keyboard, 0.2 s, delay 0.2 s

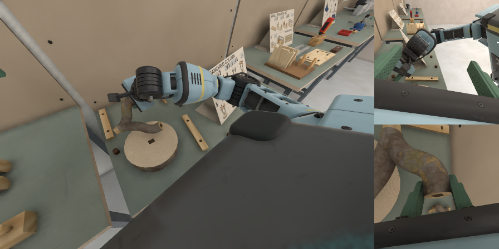R -225 336 395, -59 67 45, -49 -74 46, 40. L -281 111 132, 90 7 43, 41 21 -89, 110. Base. Head -41 51. Camera 565, 0 78 63, 100 0 0

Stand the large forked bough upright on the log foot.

R> a1 r10 s20 i8 q8 l6 x10
